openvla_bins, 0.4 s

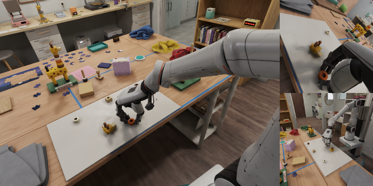R -42 121 743, 4 77 64, -94 -18 28, 27, tips 21 38 177, 34 87 178, 9 86 178, -14 57 94, -30 56 84. Base. Camera 586, -7 -78 -63

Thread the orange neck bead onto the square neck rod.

129 121 125 128 128 128 18 129 136 126 127 124 127 128 124 127 128 128 123 129 129 123 128 128 128
